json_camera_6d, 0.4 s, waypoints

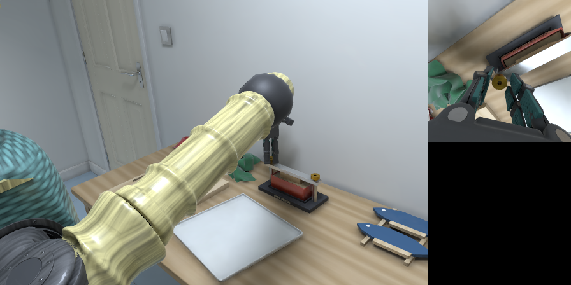R 207 50 1325, 9 91 40, -8 41 -91, 36. Base. Camera 730, -9 -91 -41
{"arm": {"position": [0.207, 0.050, 1.325], "rotation": [0.993, -0.048, -0.109, -0.081, 0.407, -0.910], "gripper": 0.036}, "base": [0.000, 0.000, 0.000]}

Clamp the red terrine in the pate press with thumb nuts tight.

{"arm": {"position": [0.207, 0.050, 1.325], "rotation": [0.794, 0.176, -0.581, -0.600, 0.372, -0.708], "gripper": 0.020}, "base": [0.000, 0.000, 0.000]}
